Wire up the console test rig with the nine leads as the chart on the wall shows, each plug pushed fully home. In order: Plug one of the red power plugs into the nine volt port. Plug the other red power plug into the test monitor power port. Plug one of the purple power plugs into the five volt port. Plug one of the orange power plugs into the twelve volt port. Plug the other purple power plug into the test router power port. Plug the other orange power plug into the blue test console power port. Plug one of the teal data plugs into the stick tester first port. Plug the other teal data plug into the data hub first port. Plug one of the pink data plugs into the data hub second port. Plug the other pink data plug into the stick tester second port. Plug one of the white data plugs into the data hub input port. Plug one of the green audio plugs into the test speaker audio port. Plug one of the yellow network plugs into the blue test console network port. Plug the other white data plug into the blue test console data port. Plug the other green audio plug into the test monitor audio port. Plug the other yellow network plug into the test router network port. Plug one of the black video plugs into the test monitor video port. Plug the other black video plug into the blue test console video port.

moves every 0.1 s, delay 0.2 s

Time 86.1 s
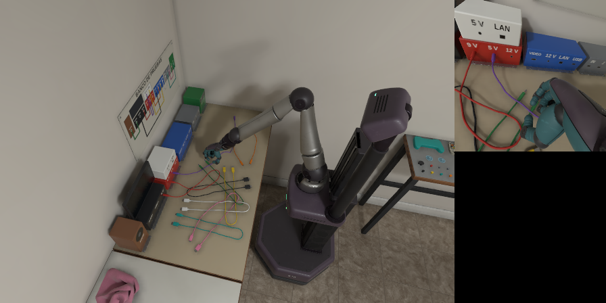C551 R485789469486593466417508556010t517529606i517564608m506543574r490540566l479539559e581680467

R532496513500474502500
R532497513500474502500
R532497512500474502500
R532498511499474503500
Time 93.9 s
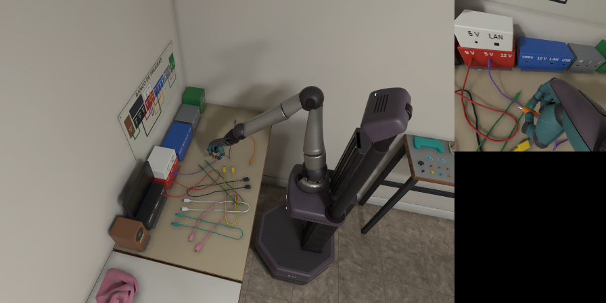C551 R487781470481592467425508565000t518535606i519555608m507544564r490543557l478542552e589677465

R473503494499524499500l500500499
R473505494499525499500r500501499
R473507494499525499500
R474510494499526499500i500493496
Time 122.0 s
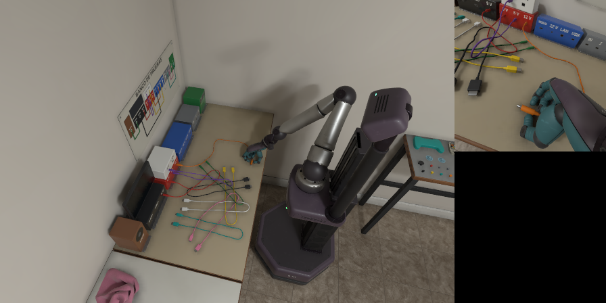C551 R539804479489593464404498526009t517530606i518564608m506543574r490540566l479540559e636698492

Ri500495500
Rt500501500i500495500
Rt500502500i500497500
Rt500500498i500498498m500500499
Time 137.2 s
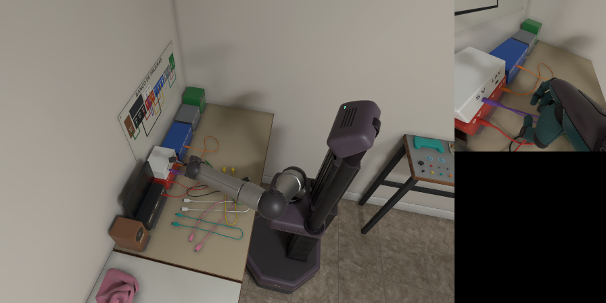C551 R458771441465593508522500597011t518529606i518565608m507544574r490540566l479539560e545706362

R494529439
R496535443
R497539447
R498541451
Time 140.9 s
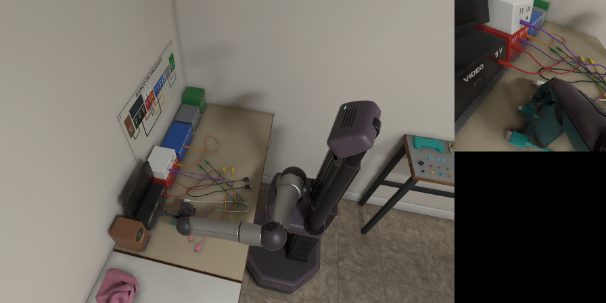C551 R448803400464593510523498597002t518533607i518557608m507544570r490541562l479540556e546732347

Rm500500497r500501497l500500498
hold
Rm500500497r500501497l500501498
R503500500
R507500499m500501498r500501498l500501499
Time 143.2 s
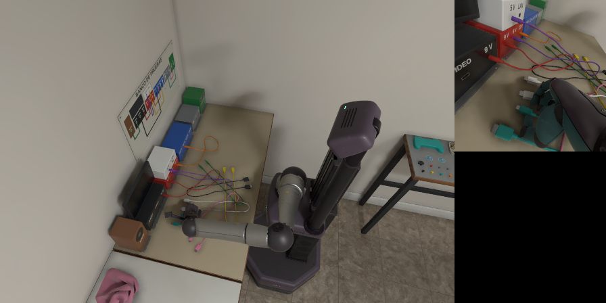C551 R454803398464593510523498597010t517529606i517565608m506543574r490540565l478539559e552731345

R498504501500501499500
R497506502
hold
R499505502499501500500
hold
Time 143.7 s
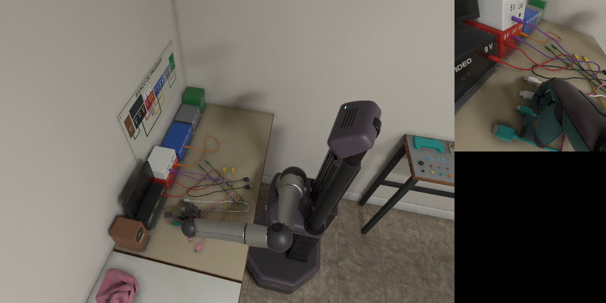C551 R454803398464593511523498597010t517529606i518564607m506544574r490540566l478539559e551731345

hold
hold
R500504501t500504500i500496501
R500502501
Rt500504500
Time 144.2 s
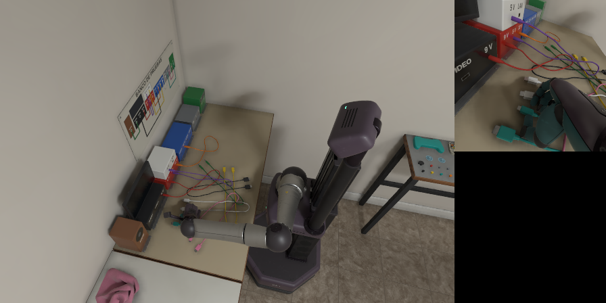C551 R454803398464593511524497597009t517530606i518563607m506544574r490540566l478539559e550732345

R499501500t500503500i500496501
Ri500495500
Rt500498500i501495500
R500501500t500496500i501495500
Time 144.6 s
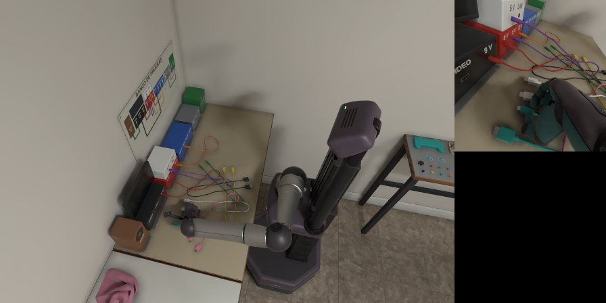C551 R454803399465593511524497597003t517534607i518560608m506544574r490540566l478539559e550731345

Rt500500499i500499499
Rt500505498i500497498m500500498r500500498l501500499
Rt501508496i501495496m500500497r500500497l501501497
Rm500500497
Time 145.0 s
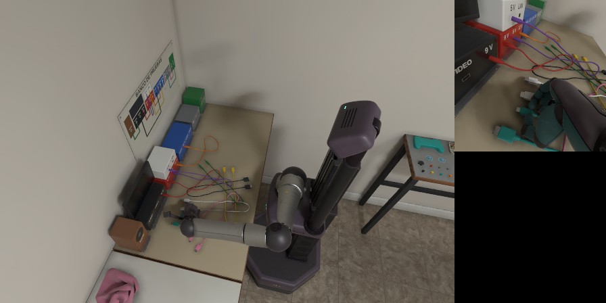C551 R453803398465593511524498597003t517532606i519557608m506544574r490540566l478539559e550731345

Rt501508496i502493496m500500497r500500497l501500498
Rm500500497r500500497l500500498
Rm500500497l500500498
Ri500492496m500500497r500500497l500500498
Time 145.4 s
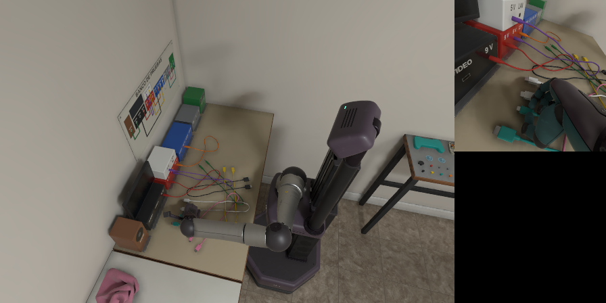C551 R453803398465593511524498597002t518534606i519557608m507544570r490540562l479540556e550731345

Rm500500497l500501498
Rm500500497r500501497l500501498
hold
Rm500501497l500501498
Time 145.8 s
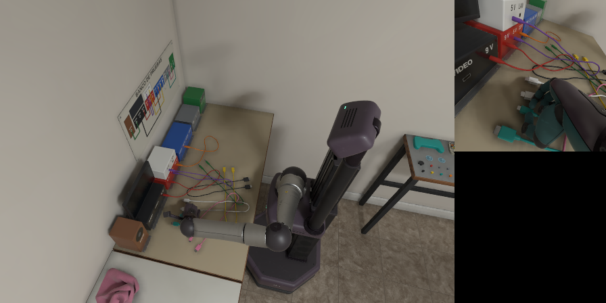C551 R453803398464593511524498597002t518534606i518557608m507544566r491540559l479541553e550731345

R502500501r499501499
R505500500
R509500499
R511500499r500502499
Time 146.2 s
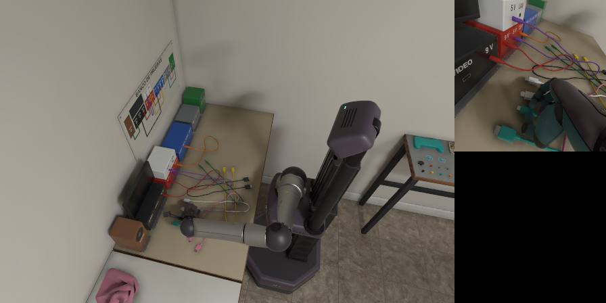C551 R453803398465593511524498597002t518534606i518557608m507545563r490541557l478542551e550731345

R511500499t500505498i501495498r500501500
Rt500501500i500499500r500499500
Rt500498500i500502500
Rt500496500i500504500
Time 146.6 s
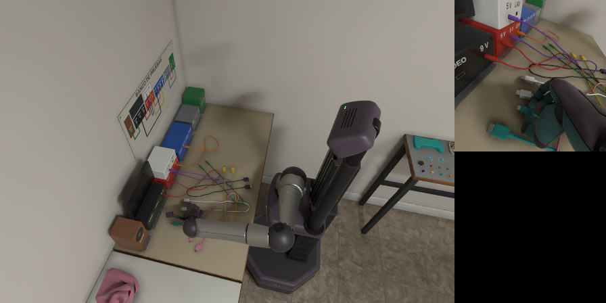C551 R456803398464593510524498597003t518534606i518557608m507545563r490542556l478542551e552730345

Rt500494500i499507500m500500502r500500502l500499501
Rt499497500m500499506r500499504
Rm500498507l501498505
Rm500499507r500499506l501499504
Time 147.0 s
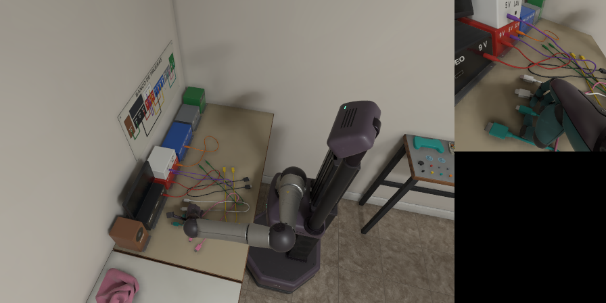C551 R457803398465593510524498597010t518529606i518563608m507545564r490541557l478541551e553730344

Rm500500505l501498504
Rm500500504r500501503l501499503
Rr500500502
Rr500500502l500500502
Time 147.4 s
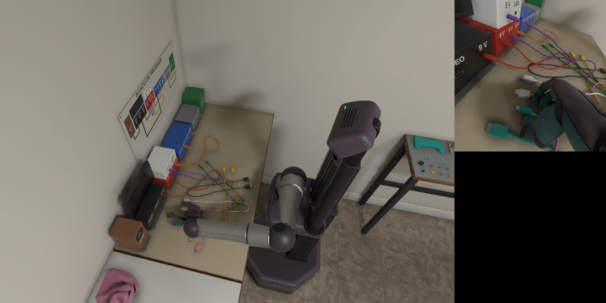C551 R457803398464593510524498597010t517529606i517565608m507543572r490540564l479539556e553730344

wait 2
R499502501500497500500l500500501
R498504502500495501500
R498504502
hold
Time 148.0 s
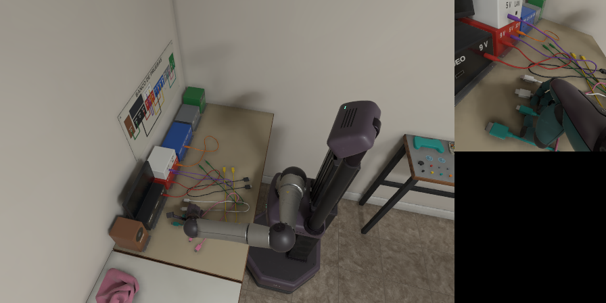C551 R456803398464593510523498597010t517529606i517565608m507543574r490540566l479539559e553730344

R500500501500499500500
hold
hold
hold
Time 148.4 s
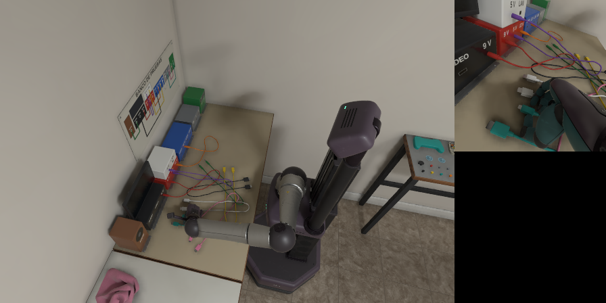C551 R456804398464593509520498598010t517529606i518564608m507543574r490540566l479539560e553730344

Rt500505500i500495500
hold
Ri501495500
Ri501495500
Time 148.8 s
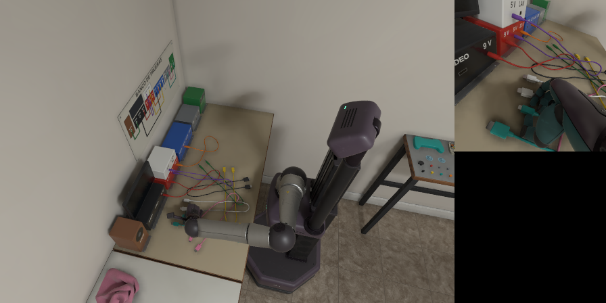C551 R456804398464593509520498598006t517531607i518562608m507543574r490540566l479539560e553730344

Ri500497500
R501500500t500500499i500498498
Rt501503497i501496496m500500497r500500497l501501498
R501501500t501506496i501494496
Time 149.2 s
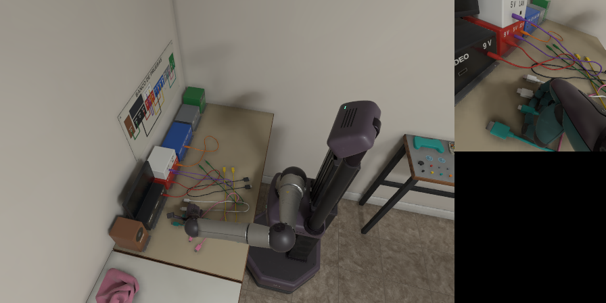C551 R456804398464593509520498598003t517533607i518558609m507543574r490540566l479539560e553730344

Rm500500497r500500497l501500497
R501501501t500506497i501492497m500500497r500500497l500500497
R501501501m500500497r500500497
Rm500500497r500500497l500500498
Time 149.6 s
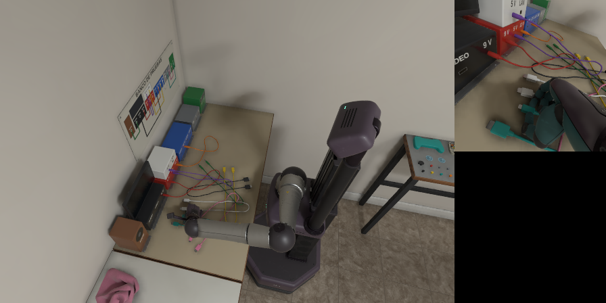C551 R456804398464593509520498598002t518534605i518558607m507543571r490540563l479539557e553730344

Rm500500497r500500497l501501498
hold
Rm500500497r500501498l500501498
hold
hold
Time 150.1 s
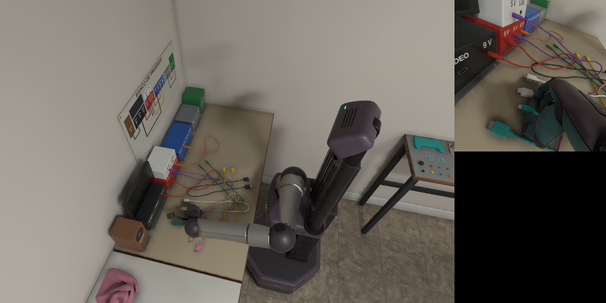C551 R456804398464593509520498598001t518534605i518558608m507543566r490540558l479540553e553730344

R501491501t500506498m500501499r499501499l500501499
R501482500500501500500
R502465500499502501500
R503452500m500501499r500501499
R503441500498502501500
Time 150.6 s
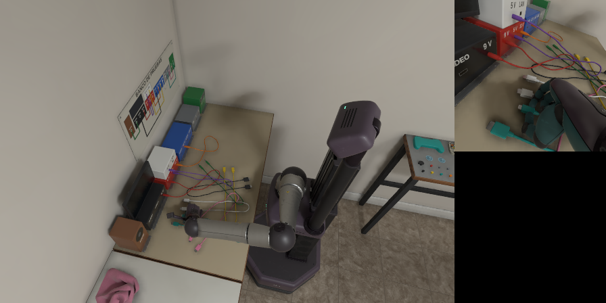C551 R456803398464593509520498598002t518534606i518558608m507544564r490541557l478541552e553729345

R503437500499501500500
R503434499
R504433500
R504432499
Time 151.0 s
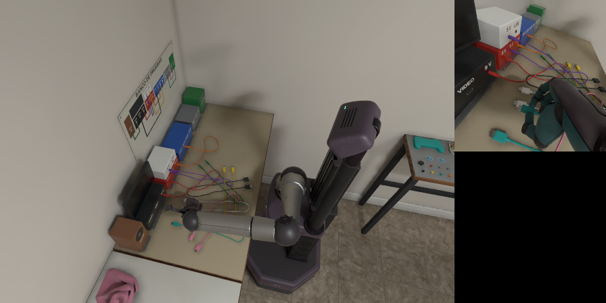C551 R456786398463593508522500598002t517534606i518558608m507545563r490542556l478542551e556720347

R504432499
R503431499
R504431500
R504430500e502481514
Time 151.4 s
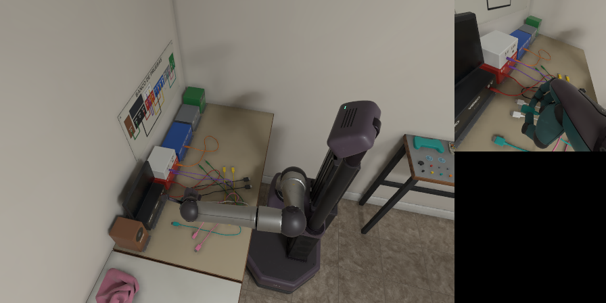C551 R457767397463593508522500598002t517534606i518558608m507545563r490542556l478542551e560711352

R504430500500500501500
R504429500502500507500
R504428500503500514500
R504426499505500519500
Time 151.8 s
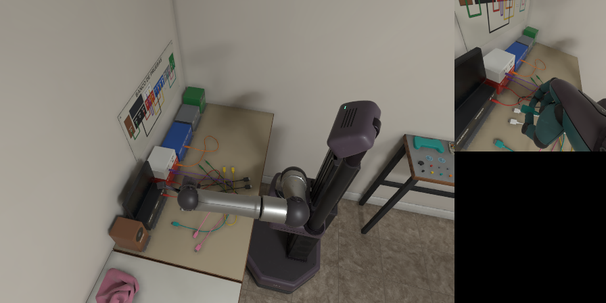C551 R458742397463593509522500598003t517534606i518558608m507545563r490542556l478542551e561704356

R504424499505500522500
R503423500505500522500
R503421500505500523500
R503420500505500523500
